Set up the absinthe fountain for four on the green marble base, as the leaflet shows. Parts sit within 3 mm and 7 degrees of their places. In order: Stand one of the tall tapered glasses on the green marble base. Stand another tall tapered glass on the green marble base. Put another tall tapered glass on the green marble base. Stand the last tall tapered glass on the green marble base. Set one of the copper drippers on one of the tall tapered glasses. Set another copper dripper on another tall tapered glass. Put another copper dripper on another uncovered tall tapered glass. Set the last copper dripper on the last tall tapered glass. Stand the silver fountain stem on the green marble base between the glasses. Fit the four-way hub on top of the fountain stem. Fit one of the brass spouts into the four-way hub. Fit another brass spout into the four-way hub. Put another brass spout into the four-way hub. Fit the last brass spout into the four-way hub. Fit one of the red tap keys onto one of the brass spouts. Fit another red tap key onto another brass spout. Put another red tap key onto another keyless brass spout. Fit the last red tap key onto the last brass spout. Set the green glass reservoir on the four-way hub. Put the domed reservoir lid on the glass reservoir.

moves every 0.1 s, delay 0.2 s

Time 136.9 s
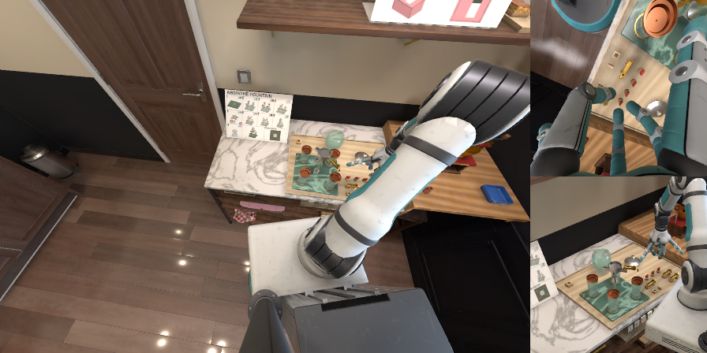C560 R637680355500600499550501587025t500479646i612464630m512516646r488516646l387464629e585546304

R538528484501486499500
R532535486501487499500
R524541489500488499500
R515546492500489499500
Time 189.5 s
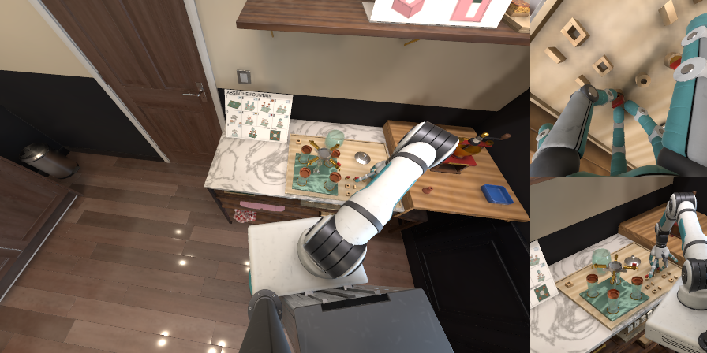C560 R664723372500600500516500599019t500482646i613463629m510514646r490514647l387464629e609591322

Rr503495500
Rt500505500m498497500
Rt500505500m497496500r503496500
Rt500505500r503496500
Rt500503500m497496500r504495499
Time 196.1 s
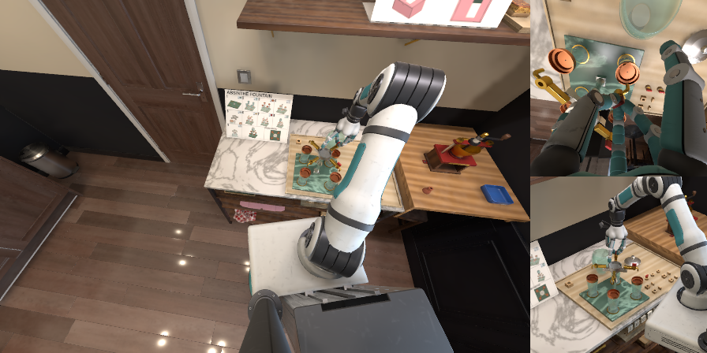C560 R601675400494600496558500418004t500491646i590471645m506509646r494508646l411471644e571555325

hold
hold
hold
Rt500508495m495494496r505493495
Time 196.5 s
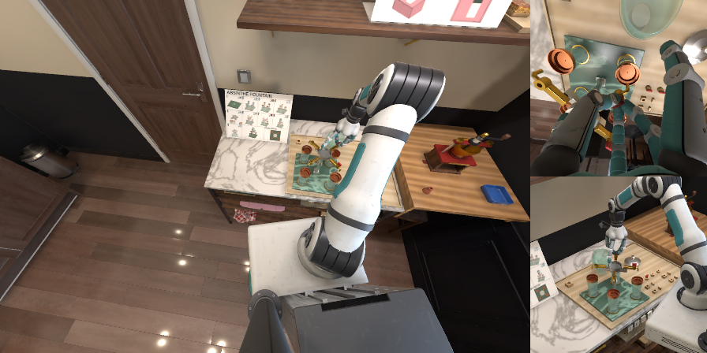C560 R601676400494600496558500418004t500491646i590471645m506509646r494508646l411471644e571555325

Rt500499500m500499500r500499500
Rm500501500r500501500
Rm501501500r500501500
Rt500500499r500501499
Rt500499499i501500499m501501499r499501499l498500499
Rt500495500i504499498m502503500r497504500l496499498
Rt500493500i512496493r497504500l487496493
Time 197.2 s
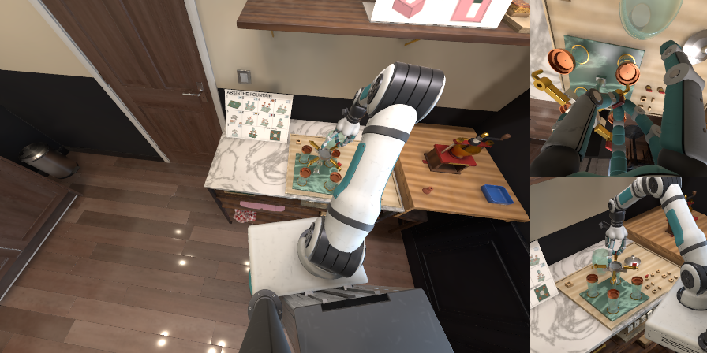C560 R601676400494600496558500418008t500488646i590471645m508510646r493510646l411471644e571555325

Rt500495501i513496492l486495492
Ri513496492m501502500l484495489
Ri511496492l488496491
Ri509497493l491497493
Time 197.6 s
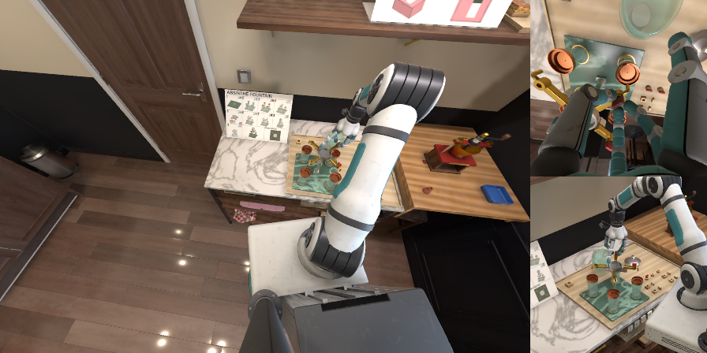C560 R601676400494600496558500418018t500482647i602467637m510513646r490513646l397467637e571555325

Ri506498494
hold
Ri503499498l499500499
R499495499
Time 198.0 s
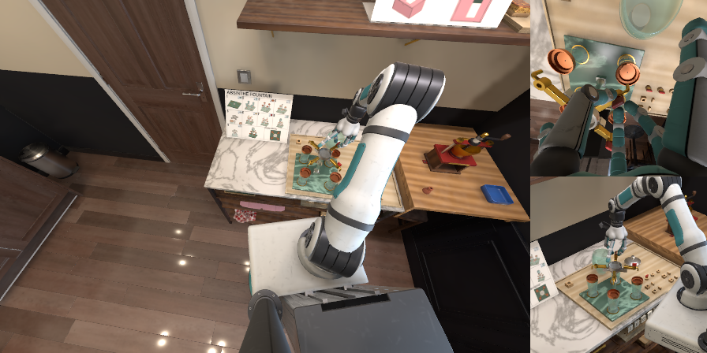C560 R601676400494600496558500418019t500482647i611464630m510514646r490514646l388464630e571555325

R499488499
R502483497500501500500
R505480494500502500500
R514484487500505500500
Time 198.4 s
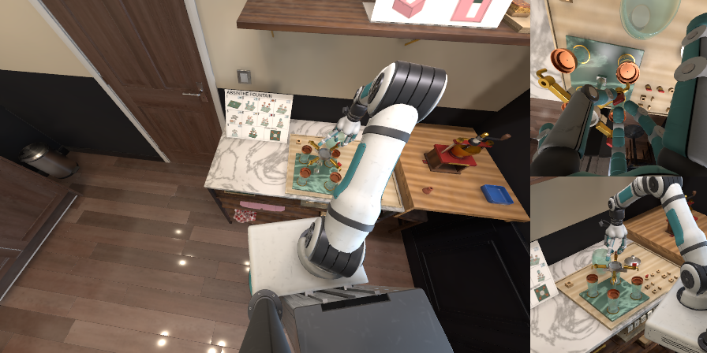C560 R601672400494600496557500418019t500482647i613463629m510514646r490514646l387464629e571553323

R525492477500509499500
R533500470500513498500
R536506468500515498500
R535513470500516499500
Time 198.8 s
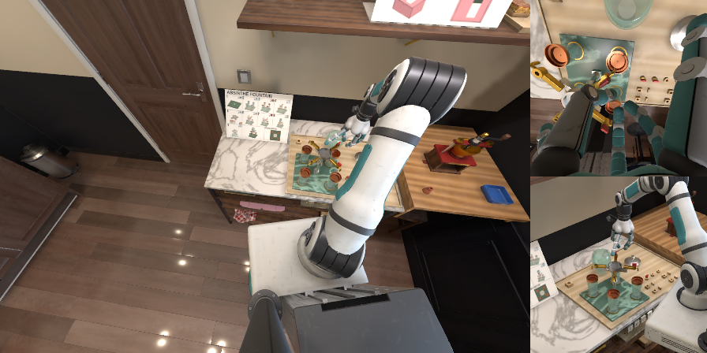C560 R610668391495600497546500411019t500482647i613463629m510514646r490514646l387464629e574550318

R530521473500517499500
R524529478500518498500
R517536483500518498500
R511541488500517498500
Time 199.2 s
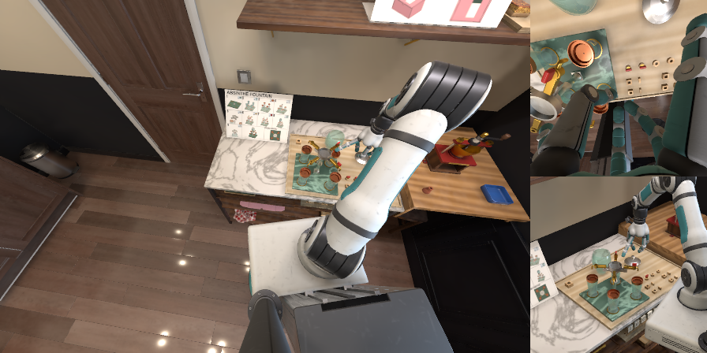C560 R624677380497600498522499402019t500482647i613463629m510514646r490514646l387464629e580551316

R506545493500517498500
R502547496501517498500
R500548498501516498500
R499545498501513498500
